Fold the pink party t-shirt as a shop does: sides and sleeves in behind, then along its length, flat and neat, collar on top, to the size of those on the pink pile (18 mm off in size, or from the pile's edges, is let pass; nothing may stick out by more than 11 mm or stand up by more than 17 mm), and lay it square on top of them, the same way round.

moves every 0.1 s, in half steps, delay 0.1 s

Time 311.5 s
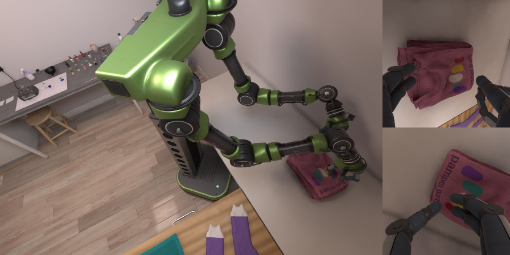C556 R629707310513599489425517564013t500484645i512515647m488515647e526681332 L637705348511589457523455413093t500555645i512445647m488446647e550686421

R484500508493506492500 L498502499493498500500t500488500i500512500m500512500
R479500512491508488500 L500502497491500498500t500488500i500512500m500512500
R475500514488510486500 L500504497488500499500t500488500i500512500m500512500
R471502516488512483500 L498504496488500499500t500488500i500512500m500512500
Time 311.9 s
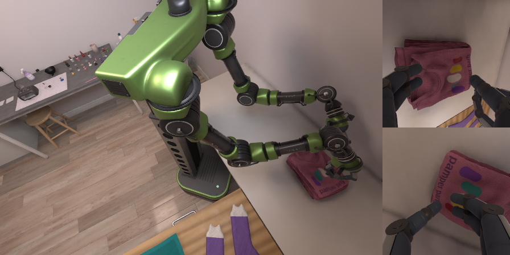C556 R628707311515598486427521565013t500484645i512515647m488515647e523683333 L637705347512588454523453415072t500545645i512456647m488456647e550686422

R471500516488512483500 L498506496487498498500t500488500i500512500m500512500
R470502517488512483500 L499506494487498498500t500488500i500512500m500512500
R471502516486512485500 L499506494486498499500t500488500i500512500m500512500
R472504517486514485500 L499506494486500499500t500488500i500512500m500512500
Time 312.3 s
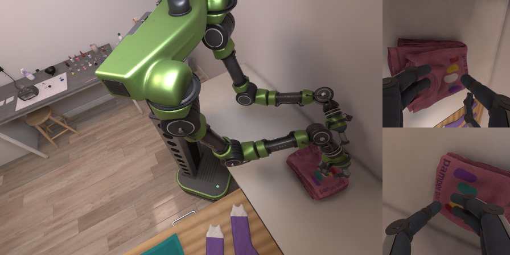C556 R623708314525594476435534568013t500484645i512515647m488515647e515687336 L637706346513584447523446419041t500529646i512471647m488471647e548687423

R475504516486514485500 L499508494486500499500t500495500i500505500m500505500
R476504519488512483500 L499510494487500498500t500491497i500507498m500507498
R476504519488512483500 L501510496487498498500t500497500i500503500m500503500
R477504518488512483500 L499510494487498498500t500492497i500507498m500507498
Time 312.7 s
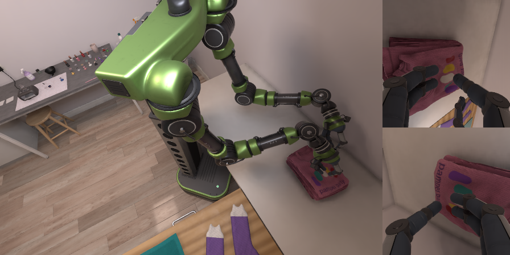C556 R619708316531589467444545570013t500484645i512515647m488515647e508690338 L638707345513579440523439424021t500518645i512481646m488481646e547688424

R477504518486512485500 L499510494486500499500t500482492i500514495m500514495
R478506519485512486500 L499508494486500499500t500499500i500501500m500501500
R479508522484512485500 L499510494487500498500t500492497i500507498m500507498
R479510522482512487500 L499512494487500498500t500511505i500494503m500494503
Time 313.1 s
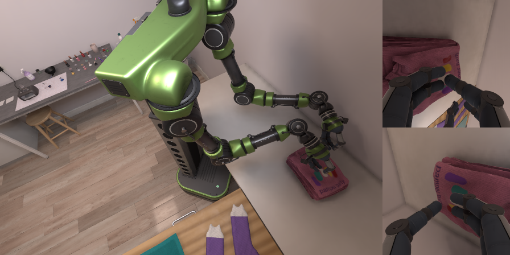C556 R615709319536583457454556569013t500484645i512515647m488515647e503691340 L638709344514574434523433429000t500505640i512491643m488491643e546689425

R479510522482510487500 L499512492487502498500
R480512523484510488500 L499512492487502498500
R480514523483510490500 L499512492487502498500i500498501
R480516523483510490500 L498514493487502498500
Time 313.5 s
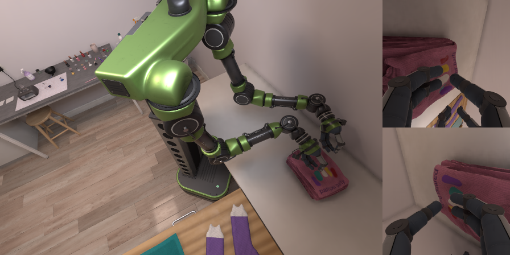C556 R612711323540575447463566566013t500484645i512515647m488515647e500692342 L638711342515568428521427435012t500515645i512486646m488486646e545689425

R480516523481510488500 L498516493487502498500
R483518520482510487500 L498516493487500498500
R486520519482510487500 L498516493487500498500
R489522514484510488500 L498518496487500498500
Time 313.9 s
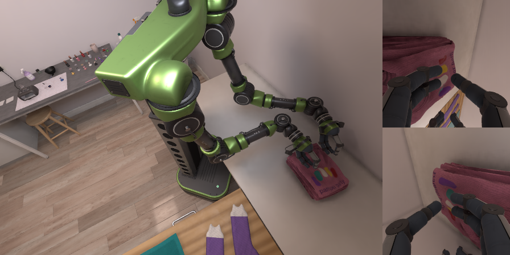C556 R609714327541566437472575560013t500484645i512515647m488515647e500692344 L638714341515562423520422441013t500516645i512485646m488485646e545689426

R492522511484508491500 L498520499487502498500
R495522506488506493500 L498520499
R496516502492504494500 L498514499494500498500
hold
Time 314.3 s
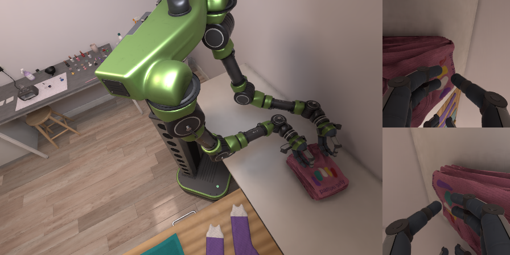C556 R608718329541557429480582554013t500484645i512515647m488515647e501691346 L638718341515556419519418447013t500516645i512485646m488485646e546689426

hold
hold
hold
hold
R499500502 L497502500
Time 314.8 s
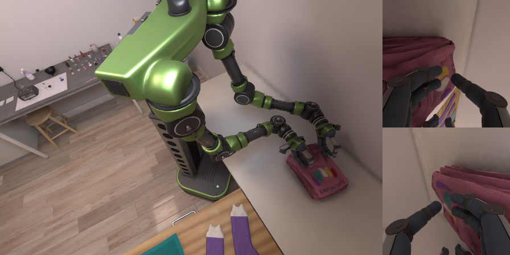C556 R608719329542555428481583552013t500484645i512515647m488515647e502691346 L638718340516555418518417448013t500516645i512485646m488485646e546689426

R499504502 L497506500
R497508500 L497510500500502503500
R498510499502502501500 L497512500
R498510499 L497512500
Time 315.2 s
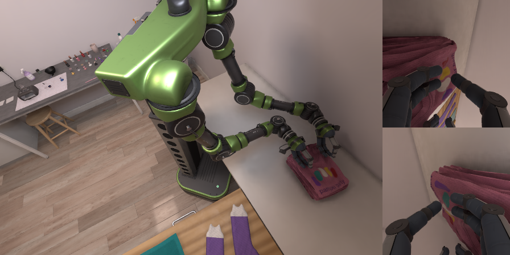C556 R608720329541555428481583552013t500484645i512515647m488515647e502691346 L638720341515555418519417447013t500516645i512485646m488485646e546688426

R498512499 L497512500
R497512500 L497514500
R497512500 L498512499
R497510500 L497512498
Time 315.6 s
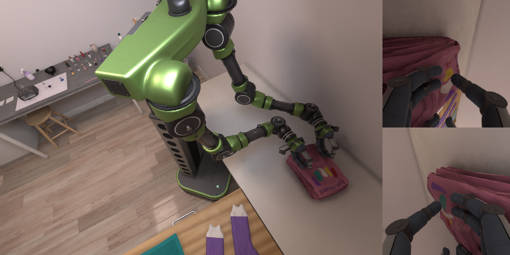C556 R608722329540556428481583553013t500484645i512515647m488515647e503691346 L638722341514555418519417447013t500516645i512485646m488485646e547688425

R498512499 L497512498
R498512499 L497514500
R498512499 L497512500
R497512500 L497514500
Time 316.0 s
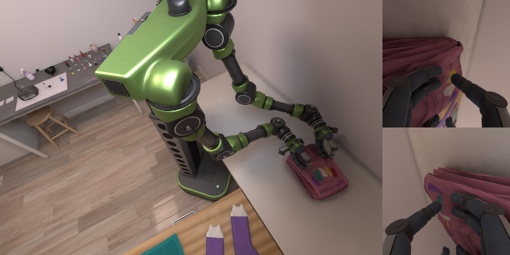C556 R608724329540556428481583553013t500484645i512515647m488515647e503691346 L638725340514555418519417447013t500516645i512486646m488485646e548688425

R497512500 L497512500
R497512500 L497512500
R498512499 L498512499
R498512499 L498514499
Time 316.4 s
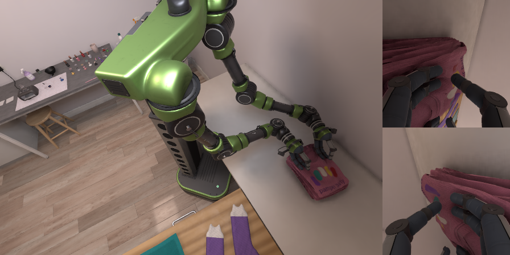C556 R608727329541556428481583553013t500484645i512514647m488514647e504691347 L638727341514555418519417447013t500516645i512486646m488485646e548688425

R498512499 L498514499m500500501
R497510500 L497512500i500499501
R497508500
hold
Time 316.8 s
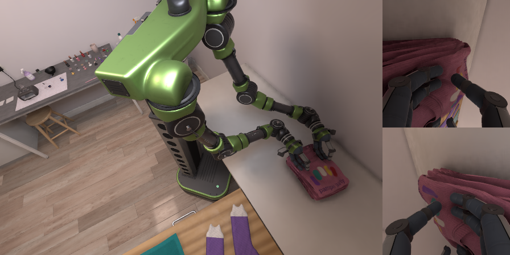C556 R608729329541556428481583553013t500484645i512514647m488514647e504690347 L638730341514555418519417447013t500516645i512487646m488486647e549687425

Rm500501500 L498500499i500498500m500499500
hold
L498500499i500497500
Rm500502500 Lm500498500
hold
Ri500501499 Li500498501
Rm500502501
hold
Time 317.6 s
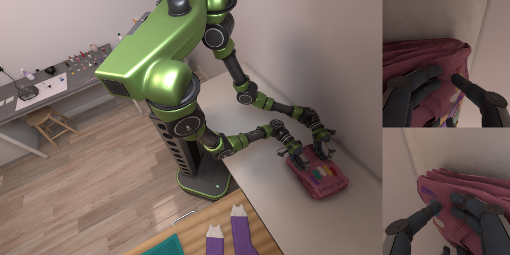C556 R608729329540556428481583553013t500484645i512514647m488514646e504690347 L638730340514555418519417447014t500516645i512485646m488485646e549687424

Rm500502501
Ri500501501
hold
Ri500501501
hold
hold
Li500499500
Li500499500
Rm500501500 Li500500499m500499501
Li500500501
Li500500501
hold
hold
Ri500500501 Li500499500m500500499
Li500499499
Ri500499500m500500501
hold
Lm500499501
hold
Rm500501500
hold
Rm500501499
Li500499501
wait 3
Ri500501499
hold
Ri500501500m500502501
hold
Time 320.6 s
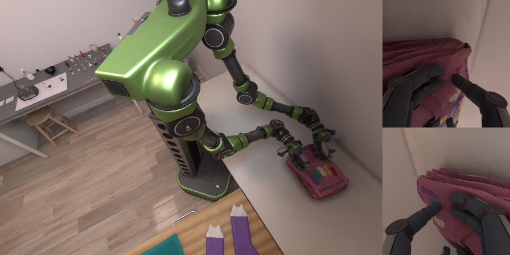C556 R608729329540556428481583553013t500484645i512515646m488515647e504690347 L638730340514555418519417447013t500516645i512485647m488486646e549687424

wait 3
Lm500500499
hold
hold
Rm500500501 Lm500499500
Lm500499501
hold
Lm500499501
Rm500501500
R498502499 L497502500i500499500
Rm500501499
R498504499 L498504499
R498504499i500500501
L500502500
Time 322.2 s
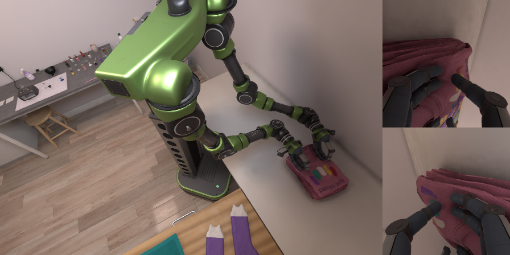C556 R608729329540556428481583553013t500484645i512515646m488514647e504690347 L638730341514555418519417447013t500516645i512486647m488486647e549687424

hold
R496500499 L502500504
Ri500501500m500502501 L505500504
R494500498 L505500504
